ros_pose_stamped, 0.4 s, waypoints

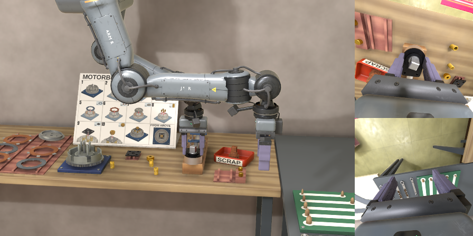R 505 -243 217, 0 0 -100, 0 100 0, 94. L 281 164 82, 0 0 -100, -100 1 0, 50. Base. Camera 425 -1711 775, -10 95 -29, 99 11 0
right_pose: {position: {x: 0.5049, y: -0.2434, z: 0.2167}, orientation: {x: 0.000, y: -1.000, z: 0.000, w: 0.000}}
right_gripper: {position: 0.0940}
left_pose: {position: {x: 0.2808, y: 0.1641, z: 0.0820}, orientation: {x: 0.703, y: -0.711, z: 0.000, w: 0.001}}
left_gripper: {position: 0.0501}
base: {forward: 0.0000, left: 0.0000, turn_left: 0.000}

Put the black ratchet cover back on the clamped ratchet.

right_pose: {position: {x: 0.5050, y: -0.2434, z: 0.2169}, orientation: {x: 0.000, y: -1.000, z: 0.000, w: 0.000}}
left_pose: {position: {x: 0.2818, y: 0.1642, z: 0.1010}, orientation: {x: 0.703, y: -0.711, z: -0.001, w: 0.001}}
base: {forward: -0.0001, left: 0.0001, turn_left: 0.000}
